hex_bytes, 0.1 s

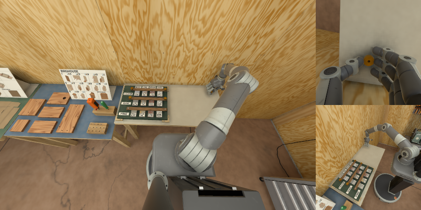R 548 855 660, 0 100 0, -99 0 -11, 23, tips 0 -23 175, 30 17 177, 0 23 178, -30 17 177. Base. Camera 879, 0 87 50, 100 0 0

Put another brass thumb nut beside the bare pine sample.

8008007CD800800800F21800800800800800800800800800800800800800800800
